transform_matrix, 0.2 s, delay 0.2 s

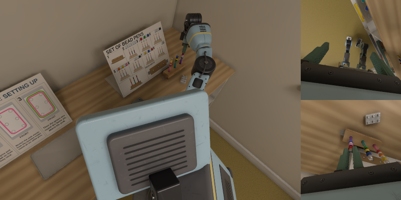R -14 -857 939, 1 0 -100, 20 98 0, 11. L 340 135 1044, 0 0 -100, 0 -100 0, 110. Base. Camera 217 66 1741, -4 -55 -83, -100 -5 8
right matrix: -0.979 0.203 0.005 -0.014 0.203 0.979 0.002 -0.857 -0.005 0.003 -1.000 0.939; gripper: 0.011
left matrix: 1.000 0.000 -0.001 0.340 0.000 -1.000 -0.001 0.135 -0.001 0.001 -1.000 1.044; gripper: 0.110
base: 0.000 0.000 0.000

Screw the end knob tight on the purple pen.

right matrix: -0.461 0.887 0.009 -0.014 0.887 0.462 -0.003 -0.856 -0.007 0.006 -1.000 0.939; gripper: 0.009
